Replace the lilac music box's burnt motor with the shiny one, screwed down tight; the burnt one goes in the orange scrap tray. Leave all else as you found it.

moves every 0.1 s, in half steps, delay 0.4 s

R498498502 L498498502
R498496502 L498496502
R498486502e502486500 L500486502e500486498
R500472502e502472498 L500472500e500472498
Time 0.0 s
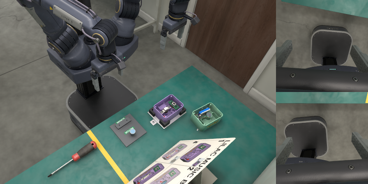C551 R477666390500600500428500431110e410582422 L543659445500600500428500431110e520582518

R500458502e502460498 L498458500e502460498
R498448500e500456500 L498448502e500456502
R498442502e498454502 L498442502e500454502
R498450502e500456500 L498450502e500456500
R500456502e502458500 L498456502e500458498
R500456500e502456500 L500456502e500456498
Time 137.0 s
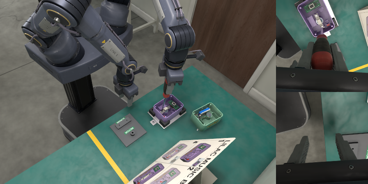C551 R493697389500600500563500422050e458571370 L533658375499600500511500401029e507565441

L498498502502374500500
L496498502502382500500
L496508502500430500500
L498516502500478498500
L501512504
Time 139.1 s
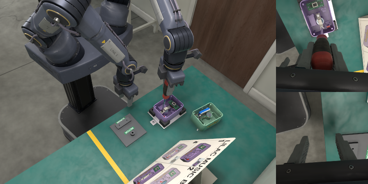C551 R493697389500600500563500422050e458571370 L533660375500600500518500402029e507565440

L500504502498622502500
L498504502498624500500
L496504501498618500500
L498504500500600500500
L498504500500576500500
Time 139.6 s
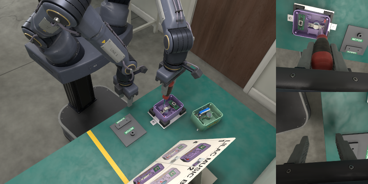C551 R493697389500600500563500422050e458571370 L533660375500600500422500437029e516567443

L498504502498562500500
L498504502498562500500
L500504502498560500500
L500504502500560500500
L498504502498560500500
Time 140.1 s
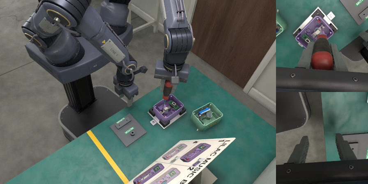C551 R493697389500600500563500422050e458571370 L532660374500600500402500522029e522569445

L498504502498560500500
L498504502500560500500
L498504502500562500500
L498504502500560500500
L498504502498560500500
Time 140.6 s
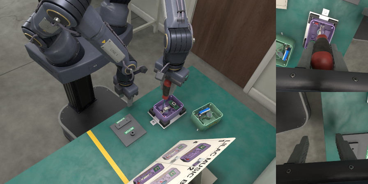C551 R493697389500600500563500422050e458571370 L532660375500600500423500564029e526571447

L500504502498560502500
L500504502498560502500
L498504502500558500500
L498504502500558500500
L498504502498560500500
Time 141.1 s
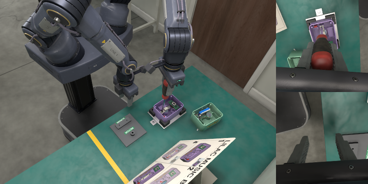C551 R493697389500600500563500422050e458571370 L532660375500600500469500595029e529573448

L500504502498562500500
L498504502498562500500e523518503
L498504502500560500500
L500504502500548500500
L498498502500498500500
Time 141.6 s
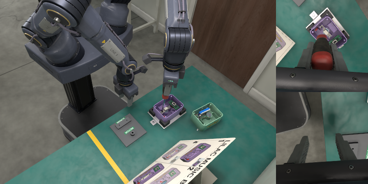C551 R493697389500600500563500422050e458571370 L532660375500600500519500598029e532575449

hold
hold
hold
hold
L500488502
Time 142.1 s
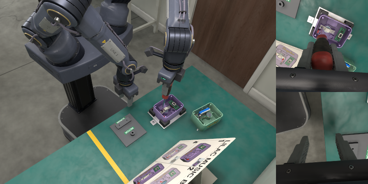C551 R493697389500600500563500422050e459571370 L532660375500600500551500586029e535577449

L500478502500494500500
L502474504500462500500
L505482505500426500500
L511490509498404500500
L518494514498402500500
L523498519500400500500
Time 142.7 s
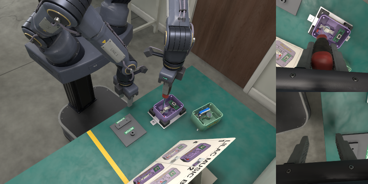C551 R493697389500600500563500422050e459571370 L532658375500600500545500589029e534576450

L525498521502402500500
L523498521502402500500
L520498518500400500500
L514502512500402500500
L507506507500408500500
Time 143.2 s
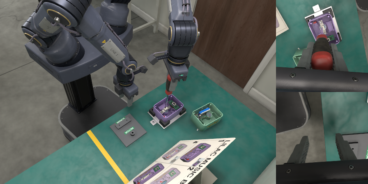C551 R493697389500600500563500422050e459571370 L535656377500600499479501598029e531571452

L500508502500440500500
L500510502
L498512502500502500500
L498514502500518500500
L496508501500556500500
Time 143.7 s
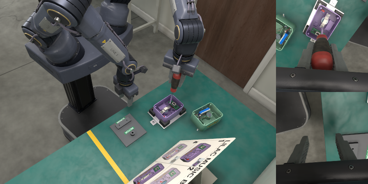C551 R493697389500600500563500422050e459571370 L540657381500600500408500540029e527567452

L498506502498596500500
L498506502498618500500
L498506502498624500500
L498506502498626500500
L498506502498626500500
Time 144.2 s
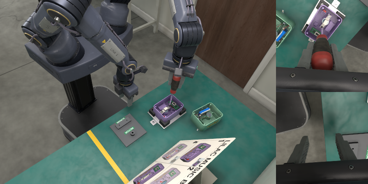C551 R493697389500600500563500422050e459571370 L540659381500600500411500545029e528568451

L498506502498624500500
L498504502498624500500
L500504502498626500500
L500504502498626500500
L500504502498624500500
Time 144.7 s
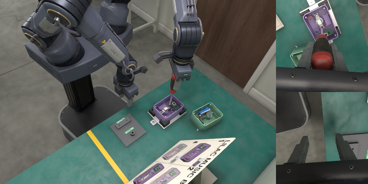C551 R493697389500600500563500422050e459571370 L540659381500600500496500600029e535572454

L500504502498616500500e527528509
L500504502500578500500
L500504502500534500500
hold
hold
